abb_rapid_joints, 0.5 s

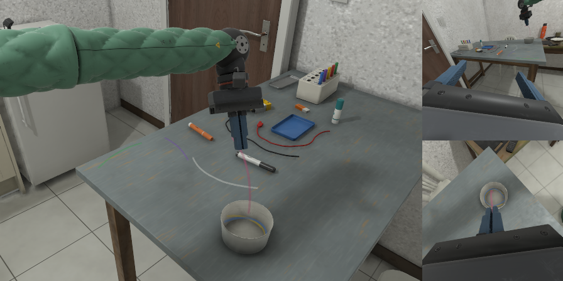R joints -55 131 32 50 98 -93 -69, 832 -862 218, -26 -43 -86, -85 52 0, 3. L joints 40 17 -16 103 81 -60 127, 870 49 195, 40 -91 -7, -86 -35 -36, 110. Torso joints 560. Camera 293 -1208 636, 66 52 -54, 64 -77 4
T_ROB_R: MoveAbsJ [-55.2,131.4,32.0,50.3,97.9,-93.0,-69.4], vmax, fine, tool0;
T_ROB_R: g_MoveTo 2.6;
T_ROB_L: MoveAbsJ [40.2,17.3,-15.9,102.9,80.8,-60.0,127.0], vmax, fine, tool0;
T_ROB_L: g_MoveTo 110.0;
Set_torso [560.2];

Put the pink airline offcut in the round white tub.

T_ROB_R: MoveAbsJ [-55.6,125.6,32.5,57.8,97.8,-86.9,-68.3], vmax, fine, tool0;
T_ROB_R: g_MoveTo 0.0;
